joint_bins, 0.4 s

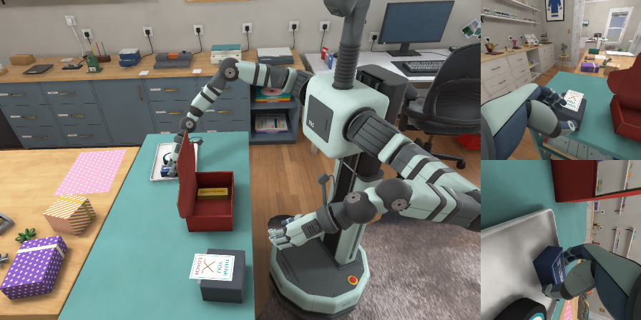R joints 111 20 -2 74 -35 -6 -93, 647 -253 25, 53 -15 -84, 27 96 0, 43, tips 12 10 105, 20 67 106, 5 65 106, -8 34 55. L joints 125 104 74 127 51 -1 -24, 443 330 210, 28 -69 -67, -93 -37 0, 32, tips 12 -17 105, 18 -61 105, 3 -62 105, -10 -62 102. Torso joints 720. Base. Camera 679 749 788, -26 -75 -60, -94 35 -4

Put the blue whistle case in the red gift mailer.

128 128 128 128 128 128 128 86 128 131 128 128 125 128 128 127 127 128 128 128 128 128 128 128 128 128 128 102 128 128 128 128 128 128 128 128 128 128 128 128 128 128 128 128
